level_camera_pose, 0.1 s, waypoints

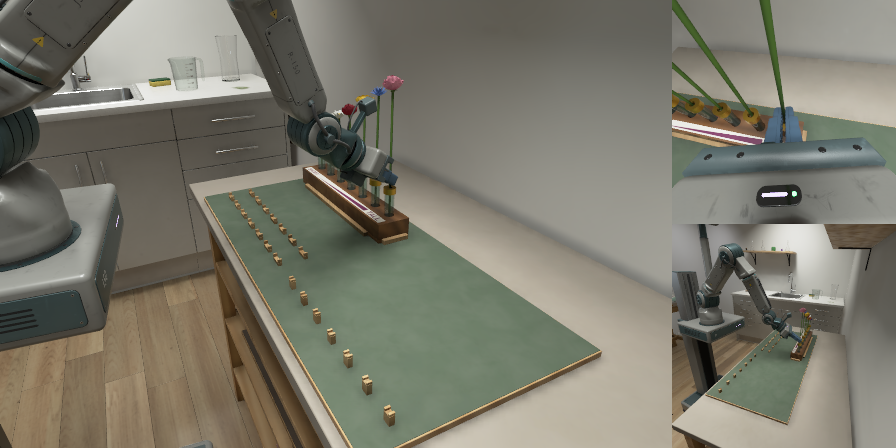R 96 317 846, 62 58 53, 66 0 -75, 4. Base. Camera 1273, -1 44 90, 100 2 0
R524579461562558553566500425004 B500500500

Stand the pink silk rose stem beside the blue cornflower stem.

R524579461562558553565500424006 B501500500
